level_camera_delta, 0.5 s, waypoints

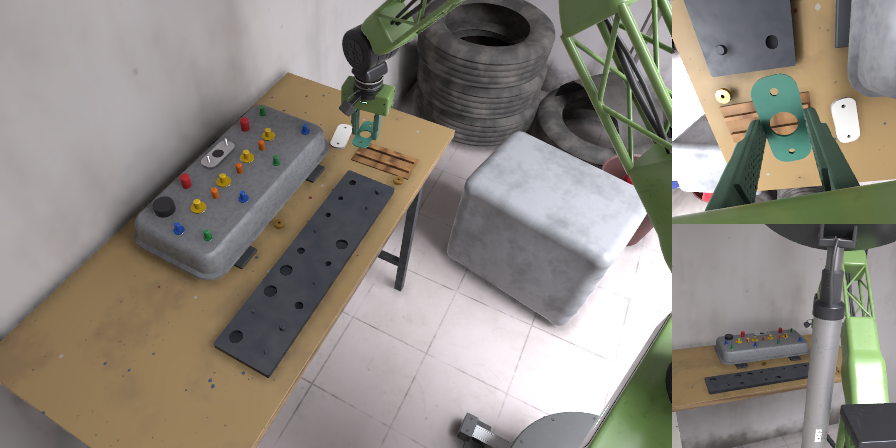R 73 822 951, 0 100 0, -92 0 38, 40. Camera 933, 0 77 63, 100 0 0

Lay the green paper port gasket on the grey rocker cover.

R318477474500508500490
